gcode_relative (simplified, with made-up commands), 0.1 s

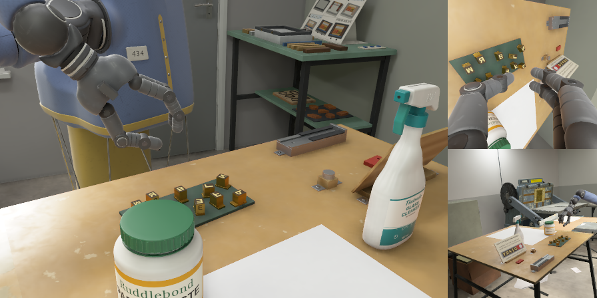R 606 -319 177, 29 63 -72, 33 64 69, 31, tips 0 -28 176, 15 26 178, -15 26 178. Base. Camera 1165 -745 456, -62 67 -41, 72 69 2

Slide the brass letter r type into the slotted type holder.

G91 G1 X-1.3 Y2.0 Z0.1 A-1.1 B2.5 C-2.4 S30.9
